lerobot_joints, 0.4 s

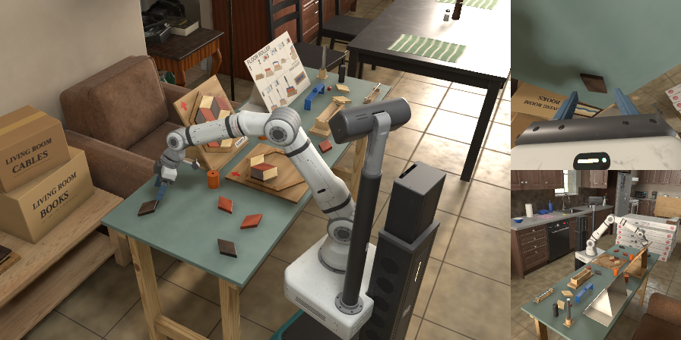R joints -26 29 85 18 45 -40, 638 331 84, 24 35 -91, -83 56 0, 68. Torso joints 302. Base. Camera -551 1069 1179, 56 -58 -60, -72 -69 0
{"j1.pos": -25.7, "j2.pos": 29.3, "j3.pos": 84.8, "j4.pos": 17.5, "j5.pos": 45.1, "j6.pos": -40.4, "grip.pos": 62, "t1.pos": 302.5, "forward.pos": 0.0, "left.pos": 0.0, "turn_left.pos": 0.0}

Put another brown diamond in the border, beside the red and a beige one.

{"j1.pos": -26.1, "j2.pos": 37.9, "j3.pos": 74.8, "j4.pos": 22.4, "j5.pos": 49.2, "j6.pos": -53.1, "grip.pos": 62, "t1.pos": 302.5, "forward.pos": 0.0, "left.pos": 0.0, "turn_left.pos": 0.0}
